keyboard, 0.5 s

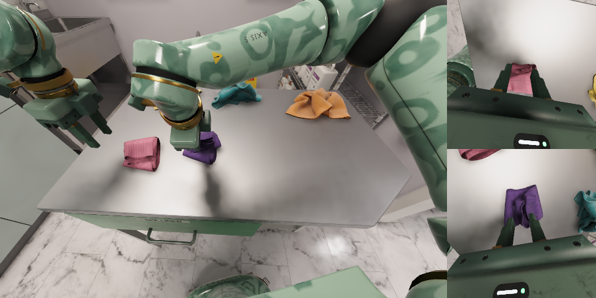R -72 278 269, -1 92 40, 0 -40 92, 29. L -312 267 266, 0 100 -1, 13 1 99, 38. Base. Head -12 50. Camera 1205, 0 77 64, 100 0 0

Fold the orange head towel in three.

R> a1 r4 w8 k6 e1
